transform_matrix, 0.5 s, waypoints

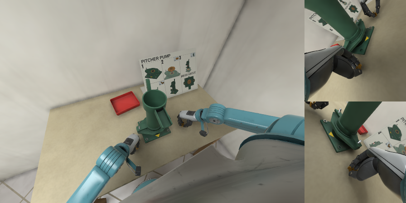R 325 -340 30, 0 0 -100, 93 36 0, 8, tips 15 33 124, 25 55 126, 6 57 125. L 330 -40 31, 0 0 -100, -74 67 -1, 9, tips 16 -34 125, 24 -56 125, 6 -59 126. Base. Head -28 50. Camera 132 -36 611, 57 -30 -77, -46 -89 0
right matrix: -0.358 0.934 -0.001 0.325 0.934 0.358 -0.003 -0.340 -0.003 -0.002 -1.000 0.030; gripper: 0.008; thumb: 0.015 0.033 0.124; index: 0.025 0.055 0.126; middle: 0.006 0.057 0.125
left matrix: -0.667 -0.745 0.003 0.330 -0.745 0.667 -0.004 -0.040 0.001 -0.005 -1.000 0.031; gripper: 0.009; thumb: 0.016 -0.034 0.125; index: 0.024 -0.056 0.125; middle: 0.006 -0.059 0.126
base: 0.000 0.000 0.000
head: -0.482 0.875

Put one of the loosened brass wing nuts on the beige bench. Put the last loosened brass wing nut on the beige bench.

right matrix: -0.357 0.934 -0.002 0.325 0.934 0.357 -0.004 -0.339 -0.003 -0.003 -1.000 0.016; gripper: 0.000; thumb: 0.017 0.045 0.121; index: 0.022 0.047 0.122; middle: 0.006 0.052 0.122
left matrix: -0.667 -0.745 0.004 0.330 -0.745 0.667 -0.005 -0.039 0.001 -0.006 -1.000 0.017; gripper: 0.000; thumb: 0.016 -0.042 0.122; index: 0.024 -0.054 0.124; middle: 0.006 -0.053 0.123
